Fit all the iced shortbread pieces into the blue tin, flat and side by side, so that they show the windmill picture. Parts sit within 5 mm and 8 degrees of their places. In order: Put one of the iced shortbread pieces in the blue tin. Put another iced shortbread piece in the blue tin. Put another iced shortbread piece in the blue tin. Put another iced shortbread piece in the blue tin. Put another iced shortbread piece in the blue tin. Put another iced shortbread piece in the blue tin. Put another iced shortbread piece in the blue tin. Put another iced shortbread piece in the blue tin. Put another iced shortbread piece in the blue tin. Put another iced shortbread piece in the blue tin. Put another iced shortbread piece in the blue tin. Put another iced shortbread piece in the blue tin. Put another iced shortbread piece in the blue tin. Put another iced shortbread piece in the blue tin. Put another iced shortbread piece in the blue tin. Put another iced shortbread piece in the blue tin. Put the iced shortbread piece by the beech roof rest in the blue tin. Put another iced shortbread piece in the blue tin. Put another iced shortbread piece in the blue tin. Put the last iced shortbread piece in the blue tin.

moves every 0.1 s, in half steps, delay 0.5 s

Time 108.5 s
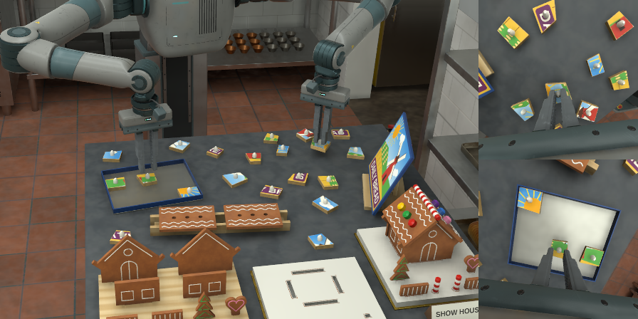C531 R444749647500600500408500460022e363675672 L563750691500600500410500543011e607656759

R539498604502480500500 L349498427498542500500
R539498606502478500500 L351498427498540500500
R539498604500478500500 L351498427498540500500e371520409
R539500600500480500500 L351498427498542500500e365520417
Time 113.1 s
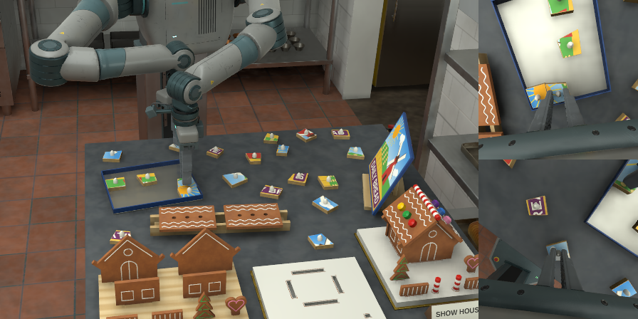C531 R462754693500600500426500433011e383680666 L470753642500600500479500598022e521671709

R467464438500568500500 L595496605502506502500
R451478414500596500500 L603496617502506500500
R439488391500618500500 L605498619502506500500
R431496375500634500500 L605498619502506500500e635478559
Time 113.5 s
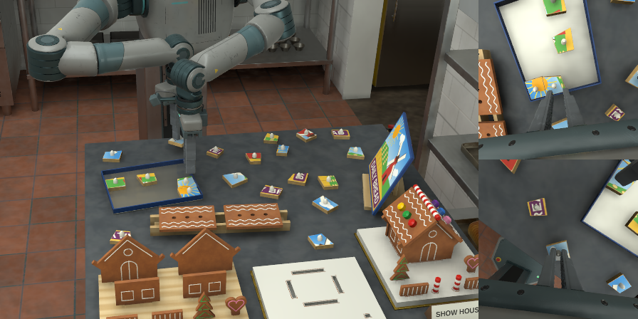C531 R461749692500600500424500435011e382677666 L473746646500600499480501598022e527665710

R427498369498640500500 L607500619502506500500e627478565
R427498367498642502500 L607500619502506500500
R427498367498644502500e458494520 L609500619502506500500
R427498367498644502500 L607498619504506500500
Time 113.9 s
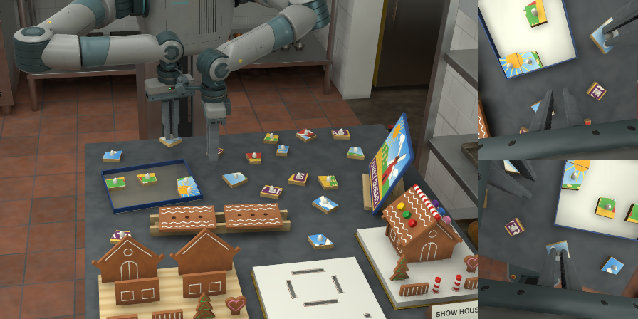C531 R455744681500600500404500472011e373673668 L489746663500600499483501599022e550659715

R429498369498640500500 L605500617504506500500
R437500385498624500500 L591502603e589496581
R447506404498604500500 L577506585502504500500
R461512428498580502500 L557512563
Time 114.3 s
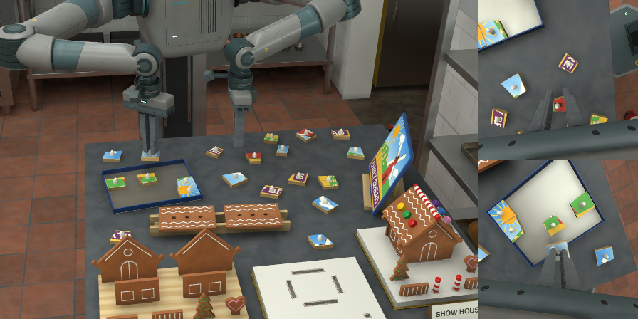C531 R443744659500600501414500551011e360674673 L506746682500600498486501599022e572655726

R470518446498558502500 L542518546502504498500
R484516468498534502500 L524516528
hold
R500502498498504500500 L504502506500500500500
